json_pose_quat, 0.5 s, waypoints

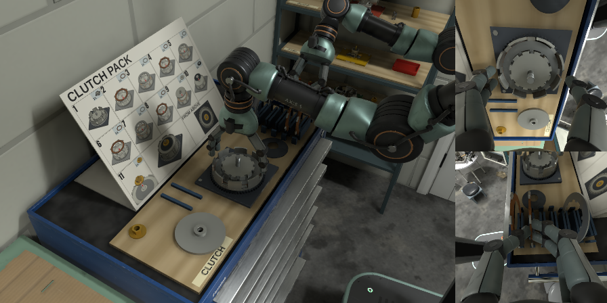R 498 -78 107, 9 70 -71, 99 -12 0, 0, tips 0 -8 145, 12 7 146, -12 7 146. L 570 194 74, -1 0 -100, -99 14 1, 114, tips 0 66 146, 12 -65 147, -12 -65 147. Base. Camera 302 886 757, 29 -69 -67, -92 -40 1
{"right": {"position": [0.498, -0.078, 0.107], "rotation": [0.251, -0.693, -0.613, -0.286], "gripper": 0.000, "thumb": [0.000, -0.008, 0.145], "index": [0.012, 0.007, 0.146], "middle": [-0.012, 0.007, 0.146]}, "left": {"position": [0.570, 0.194, 0.074], "rotation": [0.006, 0.656, -0.754, -0.004], "gripper": 0.114, "thumb": [0.000, 0.066, 0.146], "index": [0.012, -0.065, 0.147], "middle": [-0.012, -0.065, 0.147]}, "base": [0.000, 0.000, 0.000]}

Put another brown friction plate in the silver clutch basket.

{"right": {"position": [0.498, -0.074, 0.127], "rotation": [0.255, -0.694, -0.610, -0.285], "thumb": [0.000, 0.012, 0.134], "index": [0.012, -0.010, 0.139], "middle": [-0.012, -0.007, 0.139]}, "left": {"position": [0.570, 0.193, 0.121], "rotation": [0.019, 0.655, -0.754, 0.040], "gripper": 0.124, "thumb": [0.000, 0.072, 0.146], "index": [0.012, -0.071, 0.147], "middle": [-0.012, -0.071, 0.147]}}
